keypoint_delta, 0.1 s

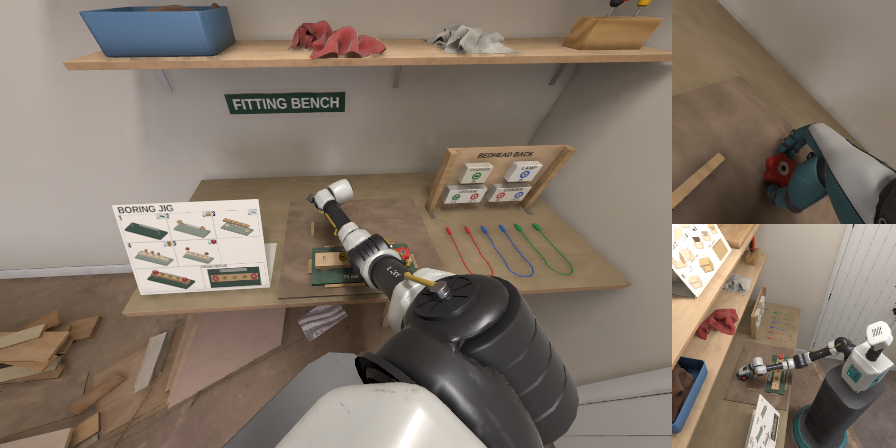R -23 669 698, 0 100 0, -24 0 97, 46, tips 15 16 124, 24 77 126, 6 77 126, -10 41 66, -21 39 59. Base. Head -42 46. Camera 699, 0 73 69, 100 0 0

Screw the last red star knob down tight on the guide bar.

R500500500497499517504499485t500501500i500495500m500498500r500500500l500500500 B500500500
